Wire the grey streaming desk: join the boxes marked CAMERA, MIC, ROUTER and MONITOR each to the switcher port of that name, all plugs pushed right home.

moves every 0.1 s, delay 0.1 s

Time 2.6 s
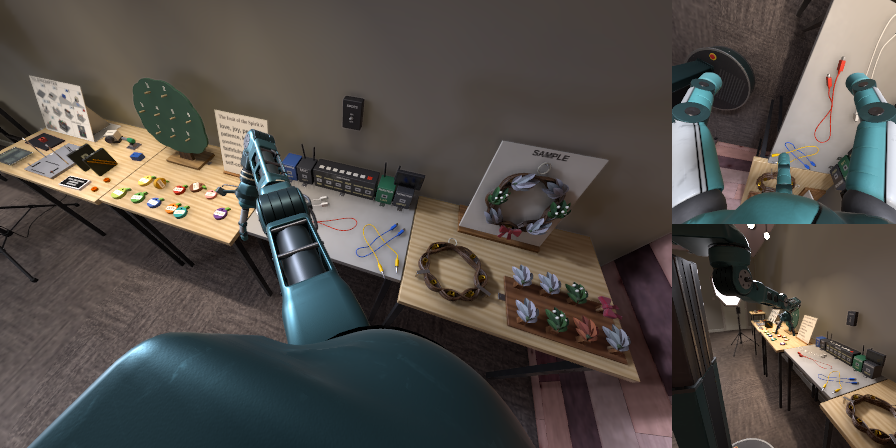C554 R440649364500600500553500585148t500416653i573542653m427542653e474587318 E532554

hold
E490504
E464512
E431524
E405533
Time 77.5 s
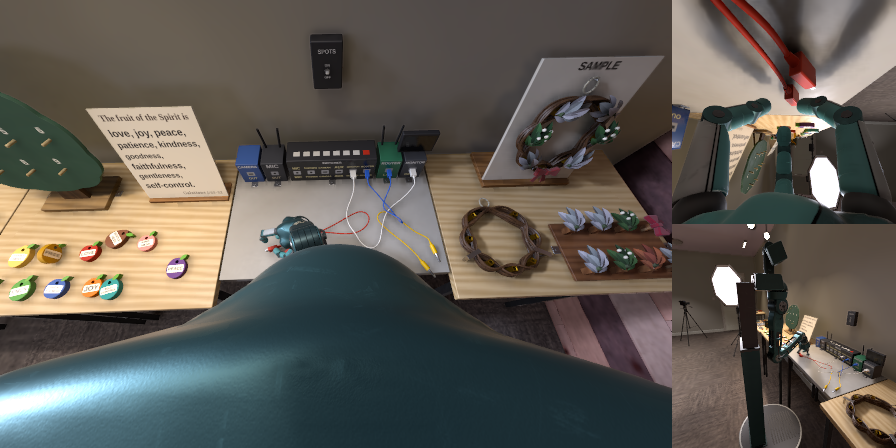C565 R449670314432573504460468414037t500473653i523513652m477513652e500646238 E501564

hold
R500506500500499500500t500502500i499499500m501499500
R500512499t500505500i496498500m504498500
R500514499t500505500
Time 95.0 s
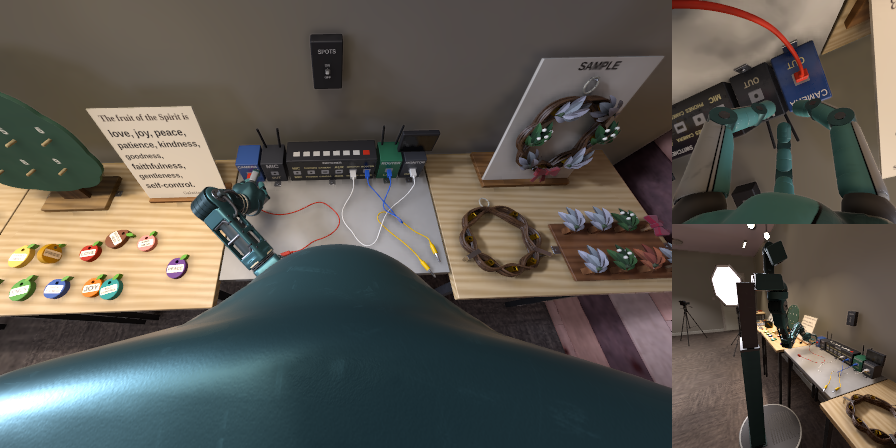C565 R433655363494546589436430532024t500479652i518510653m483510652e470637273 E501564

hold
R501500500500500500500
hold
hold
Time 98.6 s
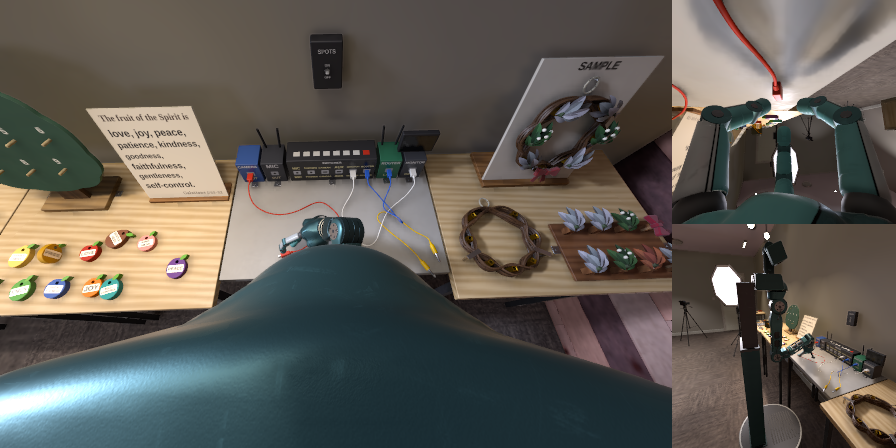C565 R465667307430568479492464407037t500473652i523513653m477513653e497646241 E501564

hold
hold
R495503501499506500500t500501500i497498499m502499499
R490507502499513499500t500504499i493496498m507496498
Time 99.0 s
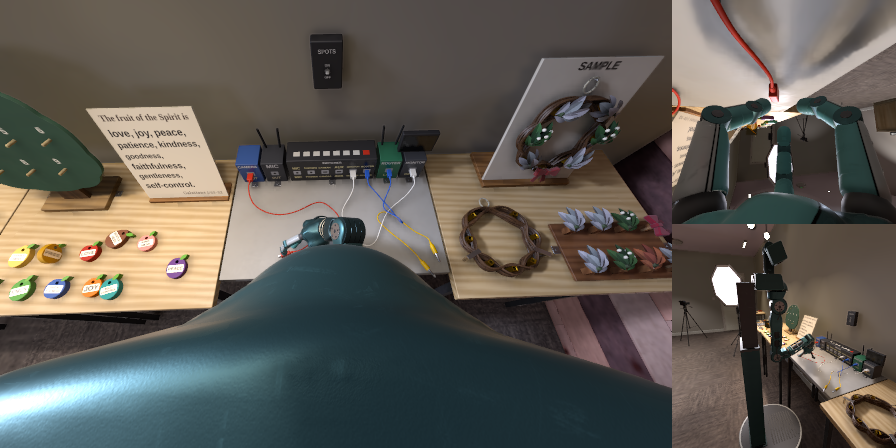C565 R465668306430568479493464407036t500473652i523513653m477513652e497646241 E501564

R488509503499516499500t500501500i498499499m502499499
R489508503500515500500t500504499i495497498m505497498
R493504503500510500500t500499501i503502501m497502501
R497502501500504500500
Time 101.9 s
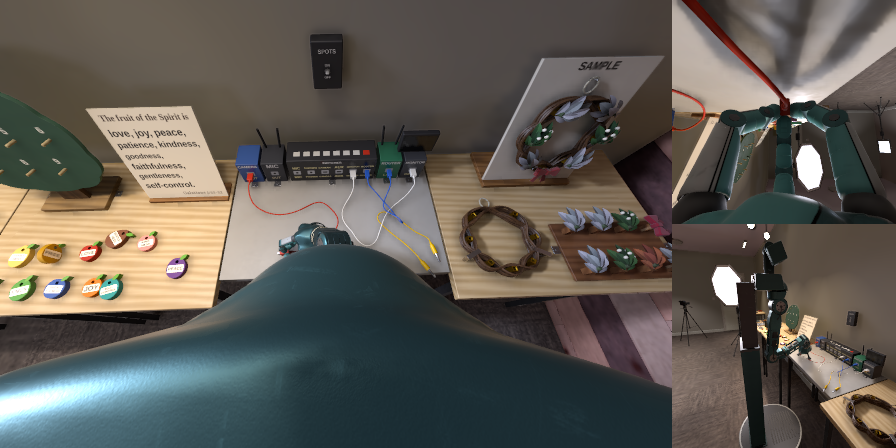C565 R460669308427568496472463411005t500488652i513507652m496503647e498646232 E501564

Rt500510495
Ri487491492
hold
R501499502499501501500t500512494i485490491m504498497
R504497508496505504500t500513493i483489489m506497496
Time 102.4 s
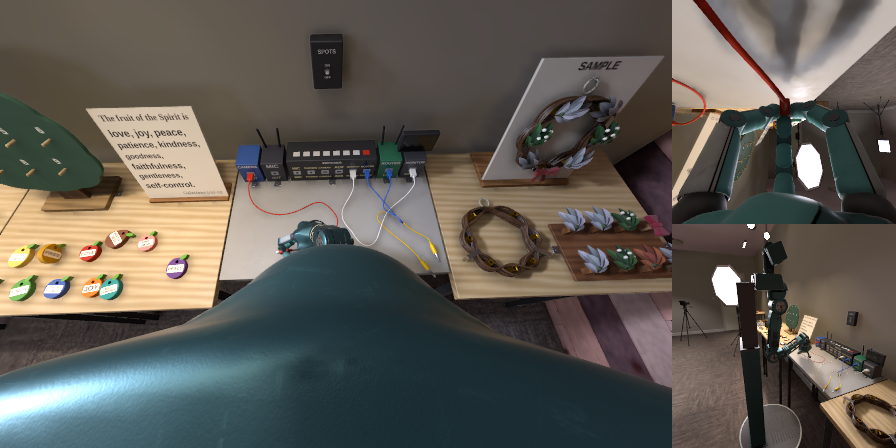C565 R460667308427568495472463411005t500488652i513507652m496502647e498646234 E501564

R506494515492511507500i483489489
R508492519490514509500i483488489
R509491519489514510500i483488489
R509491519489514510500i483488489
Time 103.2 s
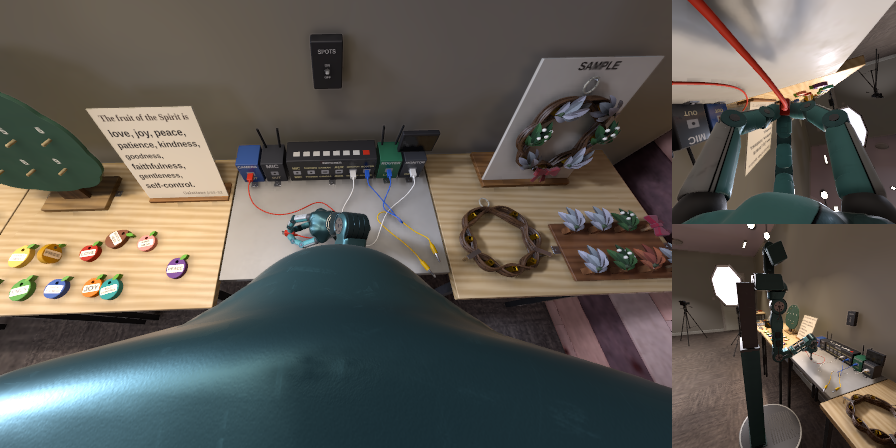C565 R465660321413549508458436435004t500488652i513507652m496502647e498647245 E501564

R510493519489514510500i483487488
R510494519490514510500t501514492i482487488m507496496
R509494518490513511500t501515492i482486488
R510495518490513511500i482486487m507496495
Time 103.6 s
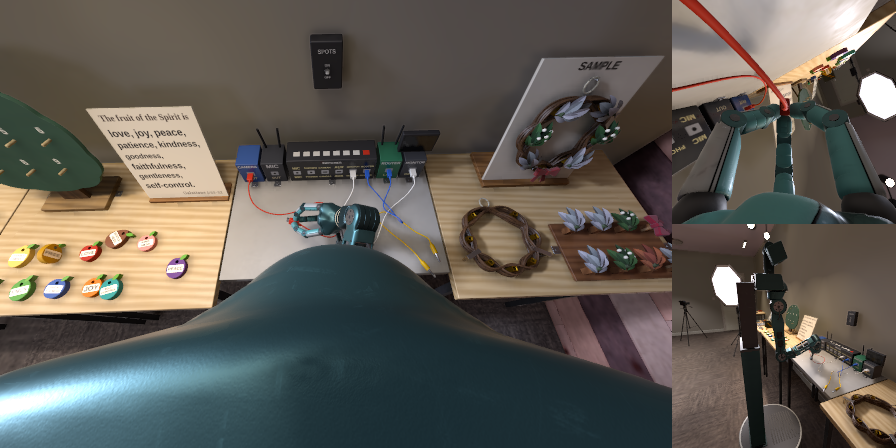C565 R469658328410539517458423452004t500488652i513507652m496502647e499646251 E501564

R510495518490514510500t501515492i481486487m508496495
R510495519490514510500t501516491i481485486
R509496518489513511500t501516491i481485486m508495494
R510496519489513511500t501516491i480485486m509495494
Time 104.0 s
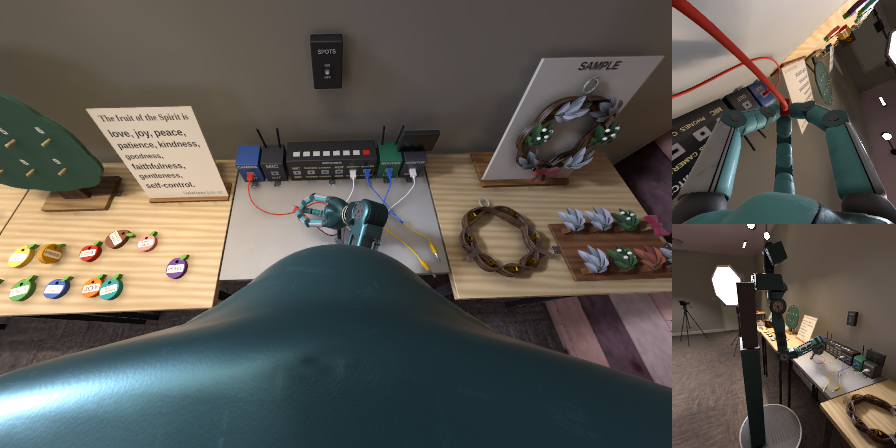C565 R473655337409527531464410474004t500488652i513507652m496502647e501646255 E501564

R510497518490513511500t501516491i480485486
R511498518490513511500t501516491i480484486
R510498518490513511500t501516491i481484486
R510499518490513510500t501516491i481484486
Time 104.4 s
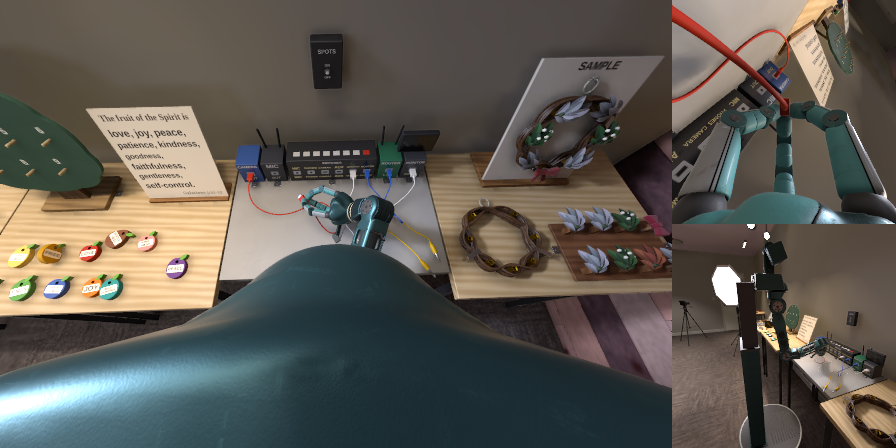C565 R477653345412518545477403494004t500488652i513507652m497502647e503645259 E501564

R510501518490514511500t501516491i481484486
R510504518490514511500t501516491i481484486
R510507518489513511500t501516491i481484486
R510509517490513511500t501516491i481484486
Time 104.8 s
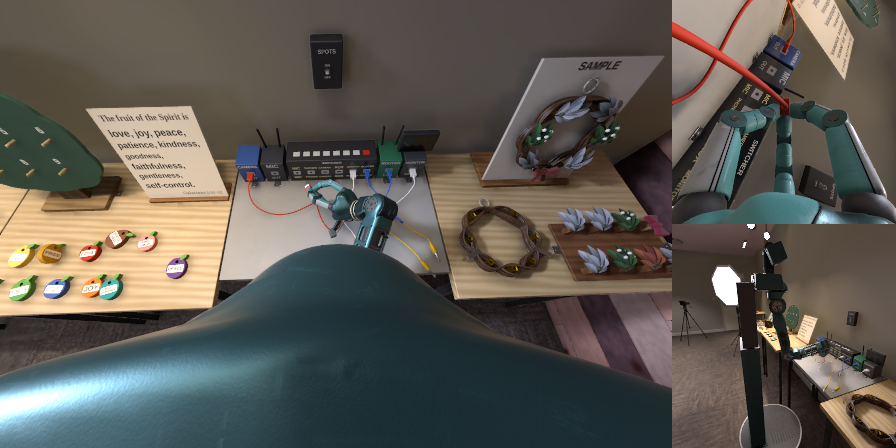C565 R482654353420512559493401511004t500488652i513507652m497502647e504645261 E501564

R510510517490513511500t501516491i481484486
R510511517490513512500t501517491i481484486
R510512517490513512500t501517490i481483485
R510514516490513511500t501517490i481483485m508496494
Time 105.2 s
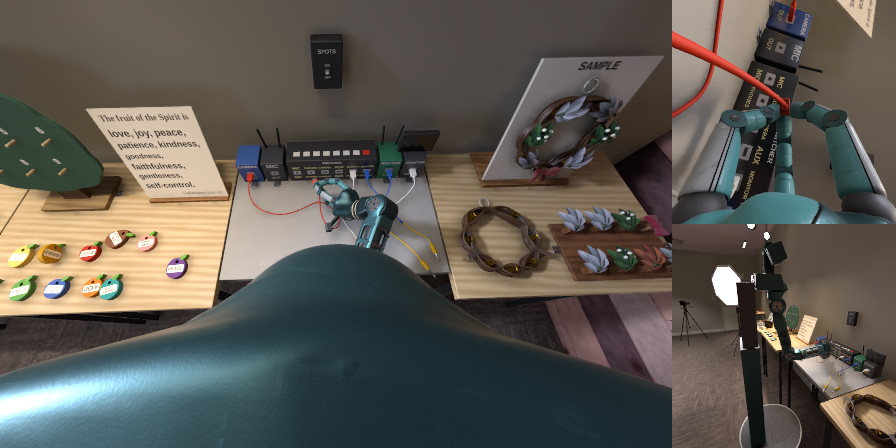C565 R486658360430510571512404525004t500488652i513507652m497502647e505644263 E501564

R509514516490513511500t501517490i481483485m508496494
R509514516490513511500t501516490i481483485m508496494
R509514516490512511500t501516491i481483486
R506509510494508507500t501516491i481483486m508496495
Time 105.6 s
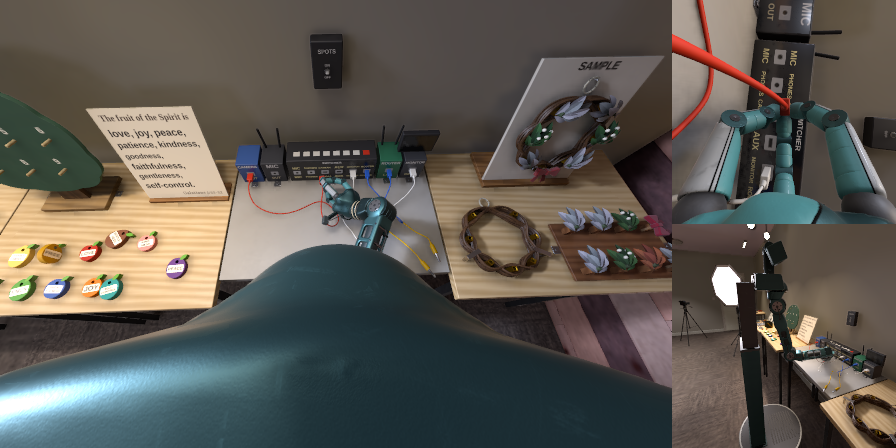C565 R491663368443510581533412534004t500488652i513507652m496502647e505644265 E501564

Rt501517491i481483486
Rt501517491i481483486
Rt501517490i481483485
R500501500t501517490i481483485m508496495
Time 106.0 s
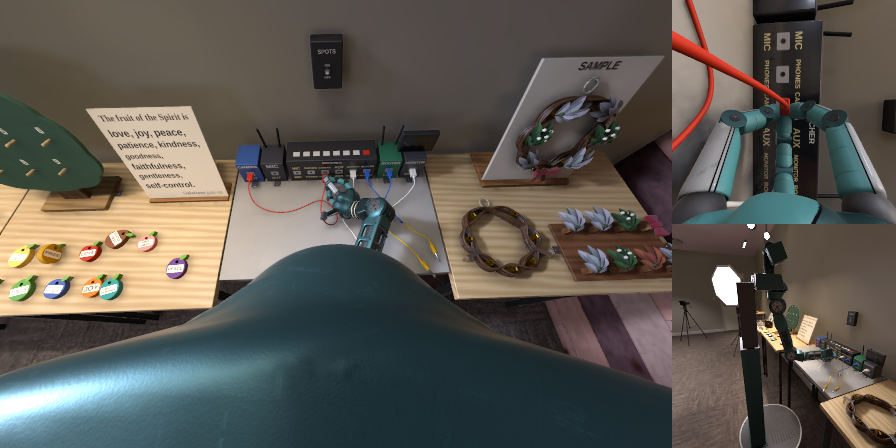C565 R492666370448511585541416536004t500488652i512507652m496502647e506644266 E501564

R499503504499501499500t501517490i481483485m508496495
R499504507499501498500t501516491i481483486m508496495
R499503508t501516490i481483485m508496495
R499502507500501499500t502517490i481482485m508496495
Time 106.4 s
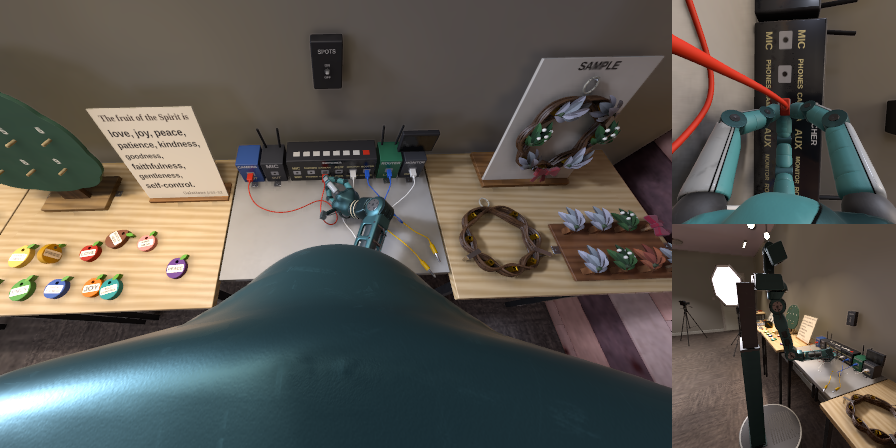C565 R492667372449512585540416536004t500488652i512507652m496502647e506644267 E501564

R499501507t502517490i481482485m507496495
R500500506t502516491i481483486
Rt502516491i482483486
R500500503t502516491i482483486
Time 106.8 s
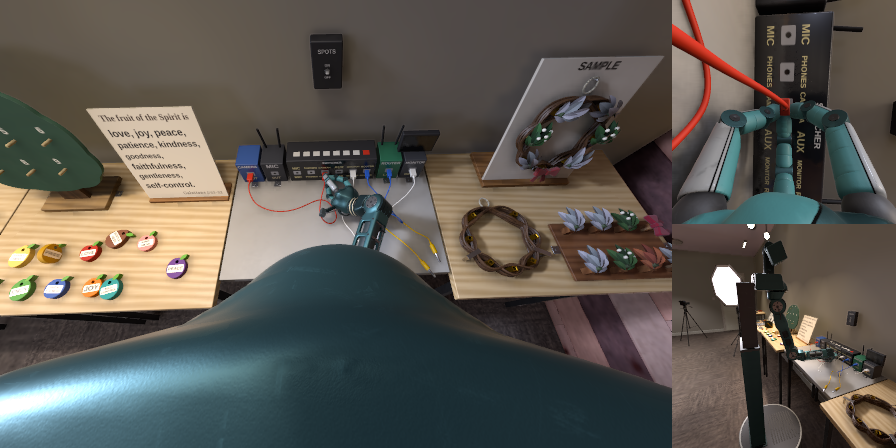C565 R492667374450513585540416536003t500488652i512507652m497502647e506643269 E501564

Rt502516491i481482486m507497496
Rt502516491i482482486m507497496
Rt502516491i482482486m507497496
Rt502519489i478480482m509495494
R500500506t502523485i473478477m513493490
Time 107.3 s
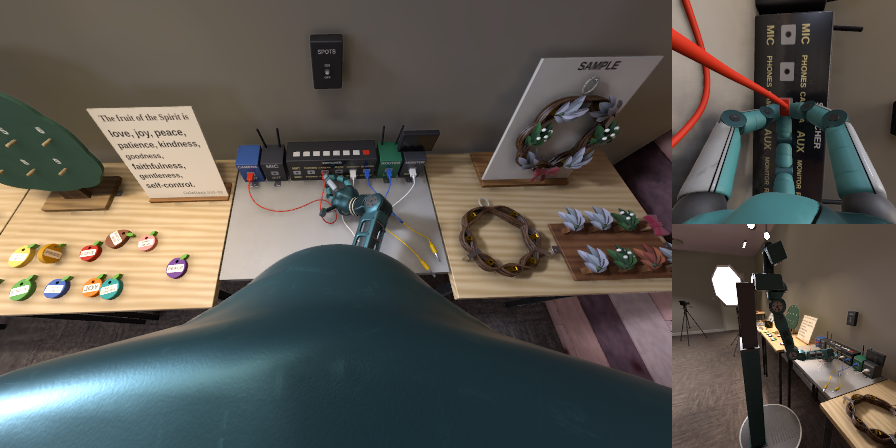C565 R492667374450513585540416536003t500488652i512507652m497502647e506643270 E501564

R499500510t502524485i473478476m514492490
R499500513t502524485i473478476m514493490
R499499514t502523485i474478478
R498499513t502522486i475478479
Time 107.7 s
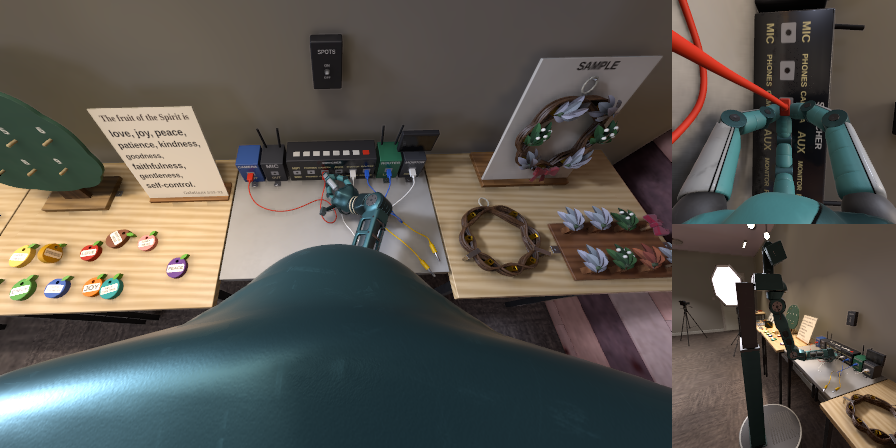C565 R492668376449513585540416536003t500489652i512507651m497502646e506642272 E501564

R498499510m517490487
hold
hold
R497499511
R497499512500500500500
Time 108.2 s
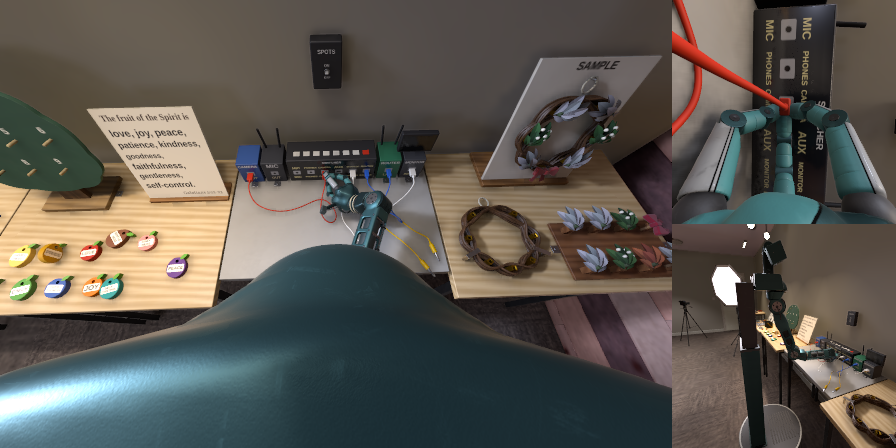C565 R492668377449513585540416536002t500489652i512507651m498501646e507642273 E501564

R497499512
hold
hold
hold
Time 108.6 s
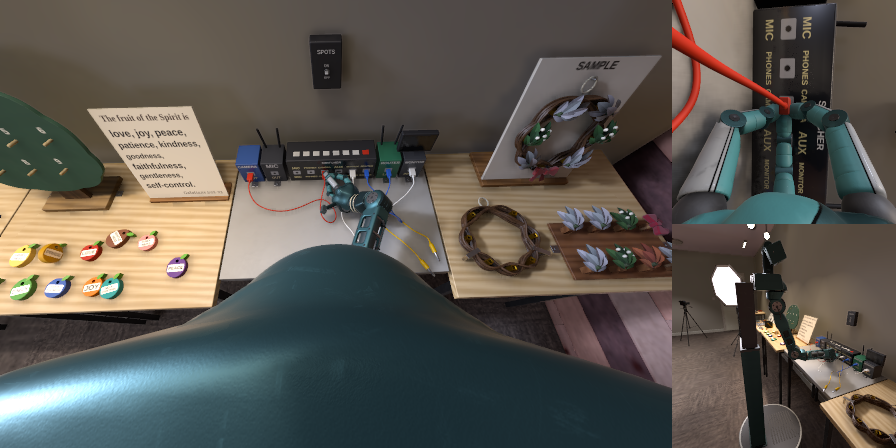C565 R492668378449513585540416537001t500488652i512507651m499501645e507642274 E501564

R498499505t500512494i485491491m508496495
R500500500500500500500t500501500i499500500m500500501
R500500499t500499500i501500500m499500500
Rt500499500i501501500m498501500
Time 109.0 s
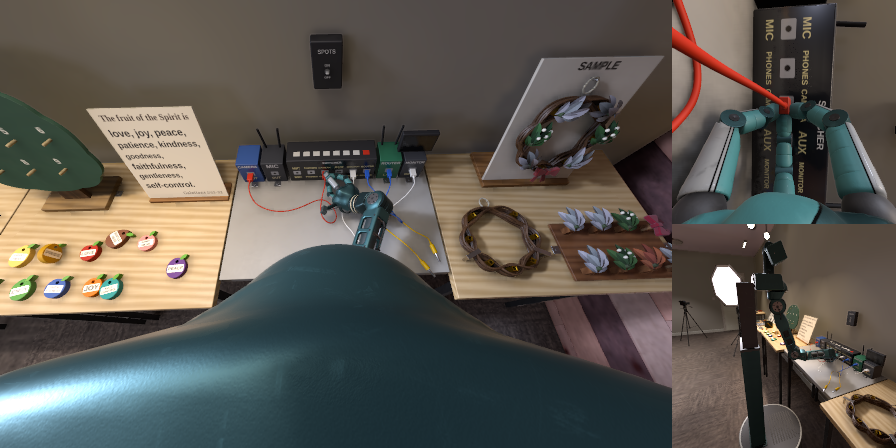C565 R493668376449513585540416537003t500487652i513508652m499501646e507642272 E501564

Rt500498499i501501499
Rt500498499i502501499m497502500
R500500498t500494499i504503500m492505503
R501499496t500493500m489506505
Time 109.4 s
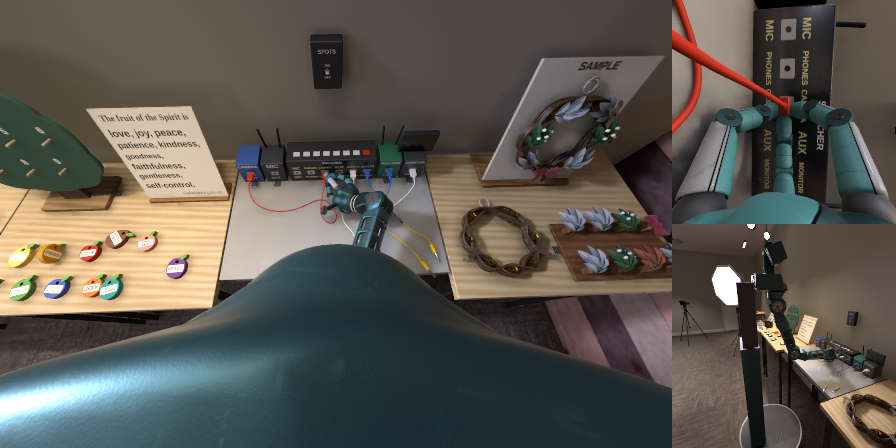C565 R492668376449513585540416537008t500484652i515509651m496502645e507642272 E501564

R502498493t500496501i502501501m489506506
R502498491500500499500m492505504
R504498488500500493500m495503503
R507497486500500487500
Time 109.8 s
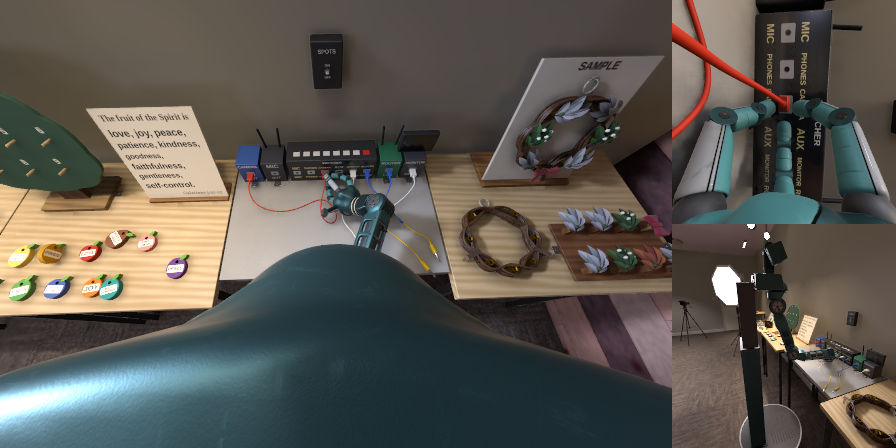C565 R493667373449514585539416537023t500479652i518510652m485509651e507643269 E501564

R507496487501500483500m498501501
R506495490501500482500
R505494492501500482500
R504493494501500481500
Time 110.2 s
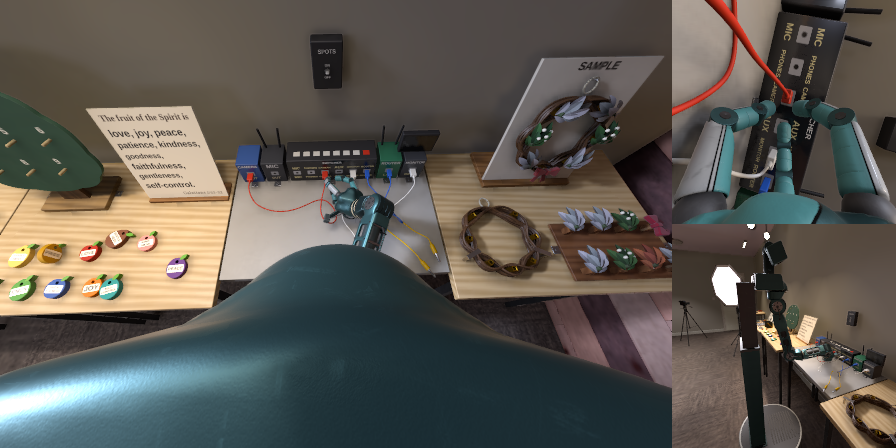C565 R496666368454525585518408536024t500479653i518510652m483510652e505644264 E501564

R503494494500500481500
R502493494500500482500
R501493493501500482500
R499492493501500481500
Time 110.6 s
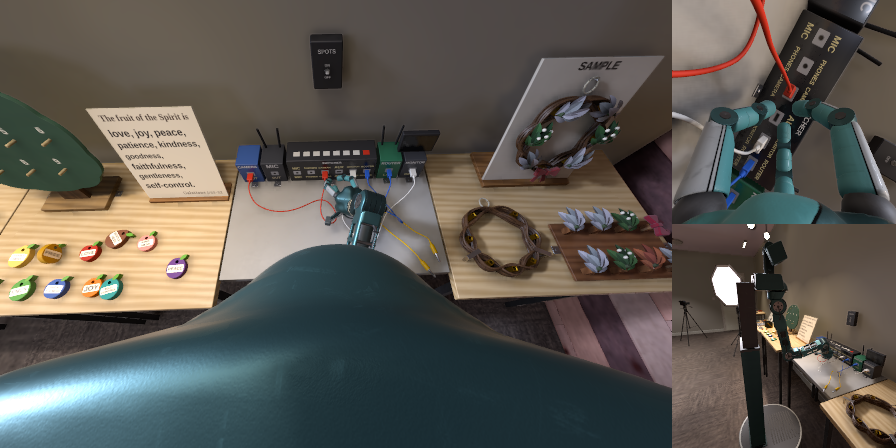C565 R498663366462536585493407536024t500479653i518510652m482510652e502645262 E501564

R498492493501500481500
R499492493501500482500
R499493492501500482500
R499492492500500482500
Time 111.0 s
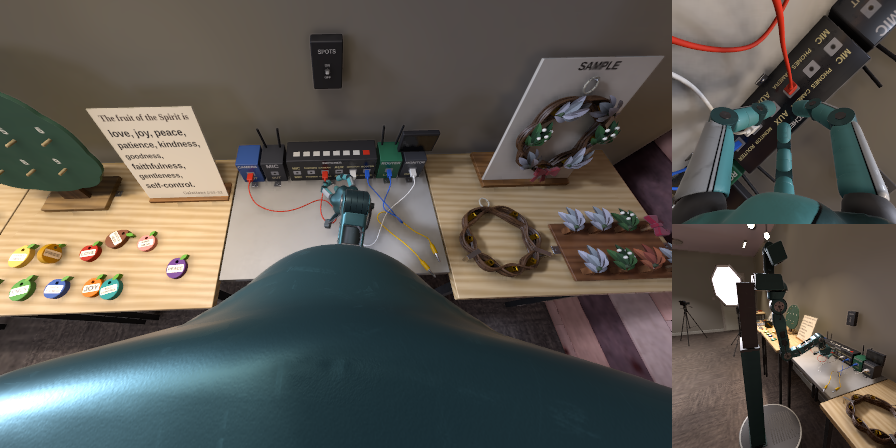C565 R498660363472543586469412535024t500479653i518510652m482510652e500645259 E501564

R499491492500500481500
R499491492501500481500
R499492492501500481500
R499493492501500483500
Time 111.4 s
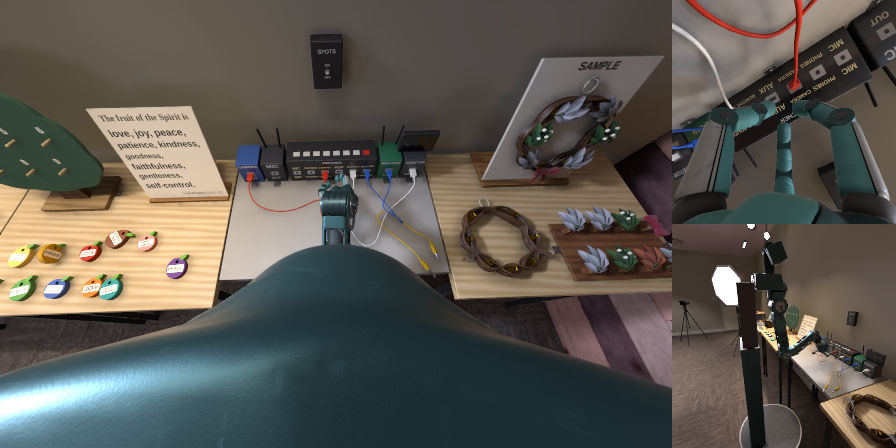C565 R498657359485549586446423534024t500479653i518510652m482510652e498646257 E501564

R499495495500500489500
hold
hold
hold
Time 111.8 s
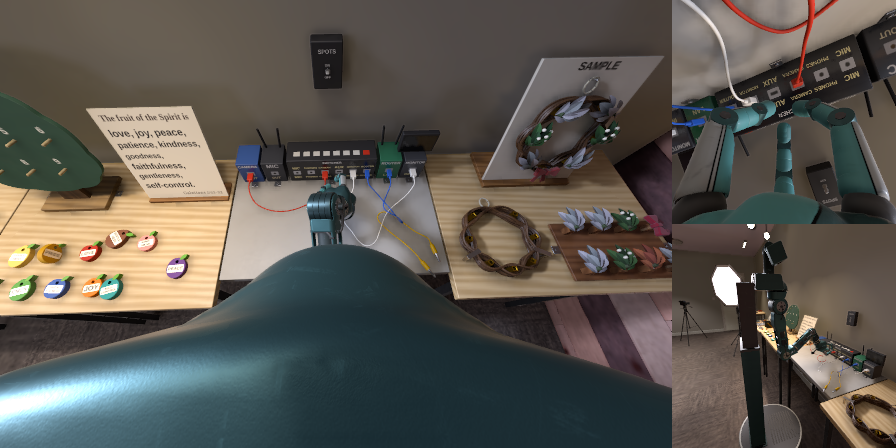C565 R498655357491550586436431534024t500479653i518510652m482510652e497646256 E501564

hold
hold
R508495504502508502500
R516491509504515504500
R520488511504519505500
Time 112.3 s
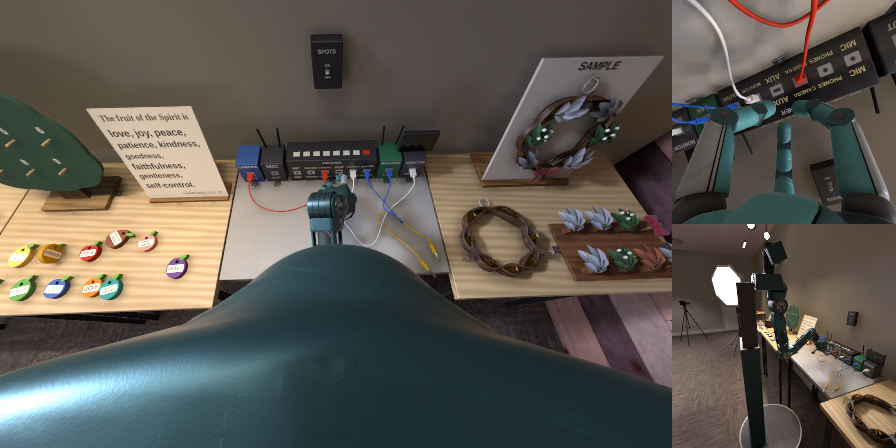C565 R500654359496549587440429537024t500479653i518510652m482510652e497646257 E501564

R521488511504519505500
R521488511504519505500
R520490510504518505500
R513493506503511503500
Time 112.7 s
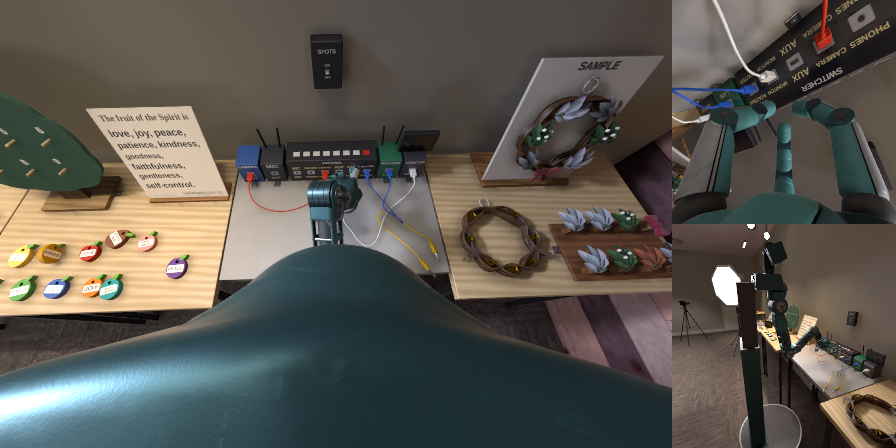C565 R508650362514544589455423546024t500479653i518510652m482510652e496645263 E501564

R505497502501504501500
hold
hold
Rt500499500i501500500m499500500
Rt500491503i508505503m492505503
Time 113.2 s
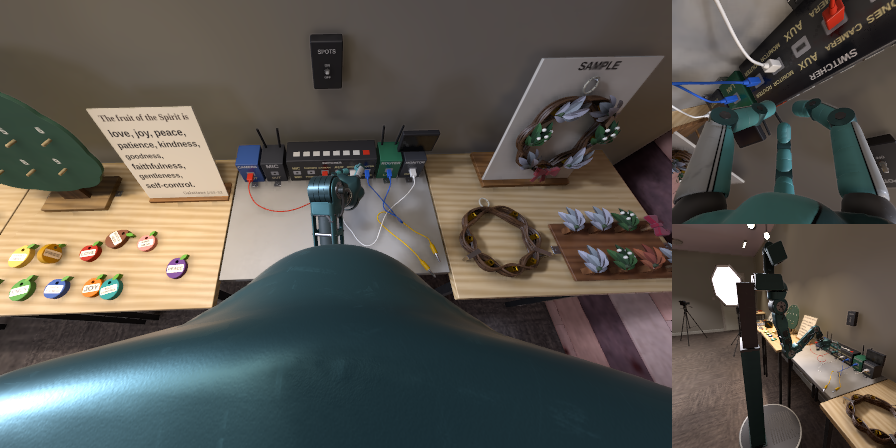C565 R511648364522543588462421548024t500479653i518510652m482510652e496644266 E501564

Rt500473505i526515506m474515506
Rt500452503i542524503m457525503
Rt500448498i545526498m454527497
Ri534520494m466519494
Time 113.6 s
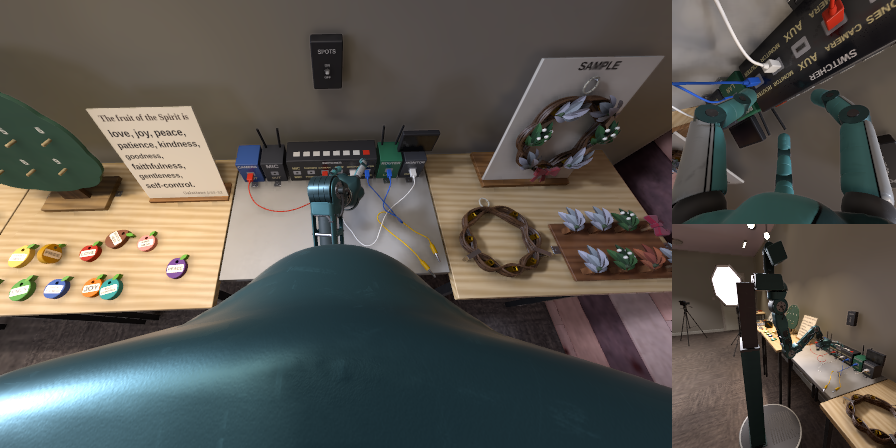C565 R511648364522543588461421548075t500454658i539523658m461523658e496644266 E501564

Rt500481495i519511495
Rt500492497
hold
hold
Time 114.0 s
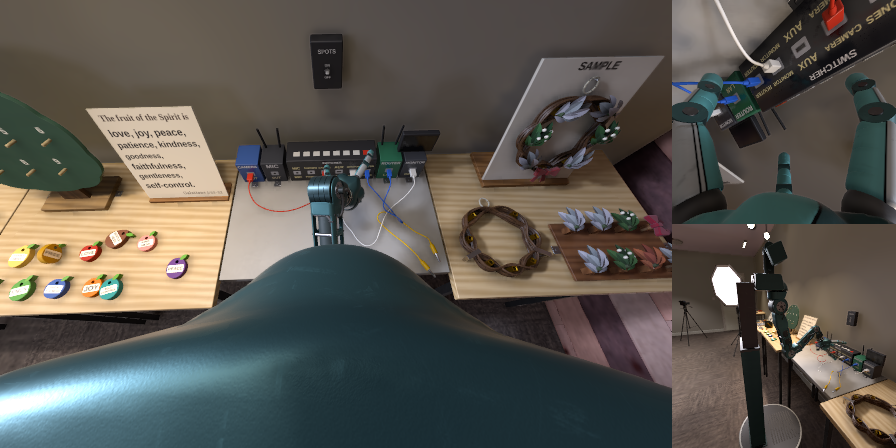C565 R511648364522543588461421548148t500416652i573542653m428542653e496644266 E501564

Rt500501500
R501500499501502501500t500509501i497498500m503498500
R505500496504508503500t500514501i492495500m508495500
R509500492507514505500t500512500i490494500m510494500
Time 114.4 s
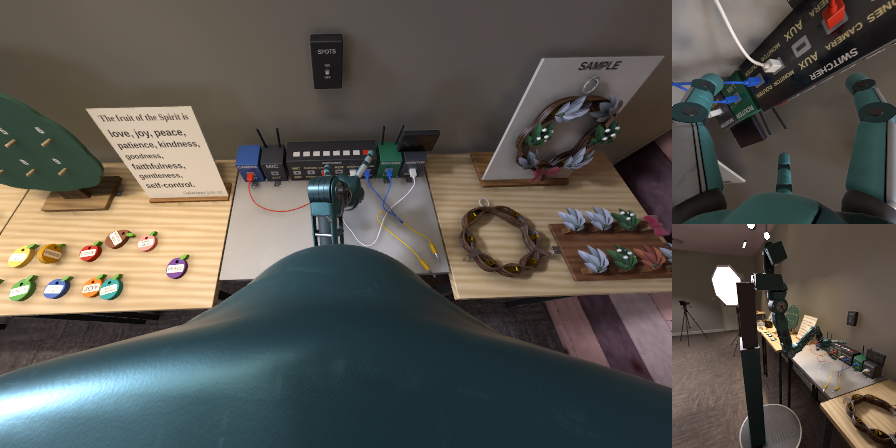C565 R512648364523542588463420548146t500420653i571541653m429541653e496644266 E501564

R512500490508517506500t500508500i491495500m509495500
R512500490508517506500t500505500i491495500m509495500
R512500491508517506500t500504500i491495500m509495500
R511501491508517507500t500504500i491495500m509495500
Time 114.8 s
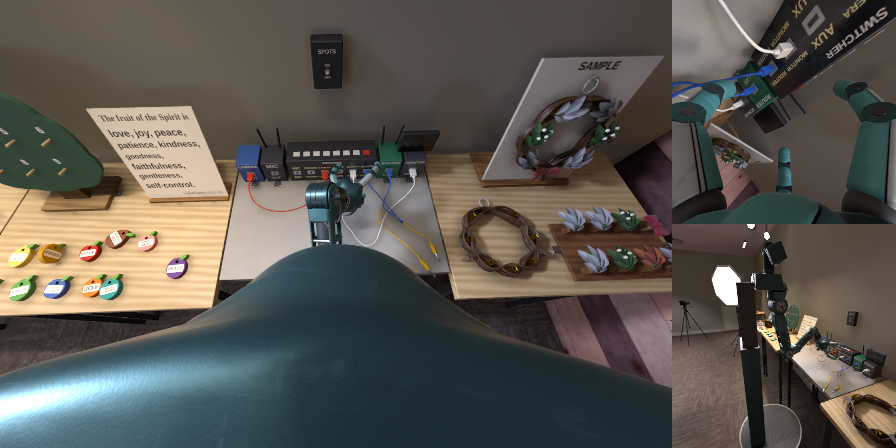C565 R517648360540535585481413545120t500432653i559534653m441534653e496645262 E501564

R511500490508517507500t500506500i491495500m509495500
R512500490508517506500t500507500i491495500m509495500
R512500490508517506500t500508500i490494500m510494500
R512501490508517506500t500508500i490494500m510494500
